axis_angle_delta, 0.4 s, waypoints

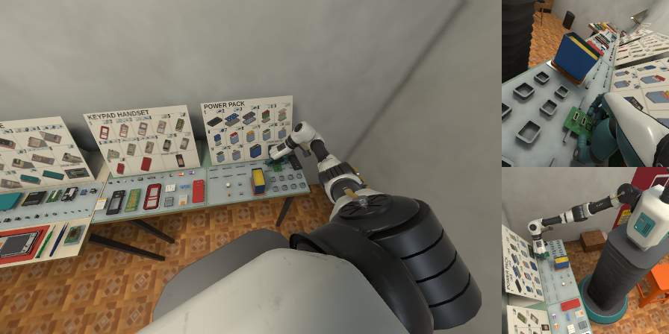R 434 -395 807, -3 1 -100, 31 95 0, 23, tips 17 20 107, 17 73 107, 6 44 71, -10 40 63, -21 39 57. Base. Head -29 54. Camera 58 -40 1506, 50 -28 -82, -48 -88 0

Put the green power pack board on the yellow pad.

position: -0.3 0.8 4.3; gripper: 0.8; thumb: 0.0 0.3 -0.1; index: 0.0 -0.3 0.0; middle: 0.0 0.0 -0.4; ring: 0.0 0.1 -0.4; little: 0.0 0.1 -0.3
base: 0.0 0.0 0.0
head: 0.2 0.0
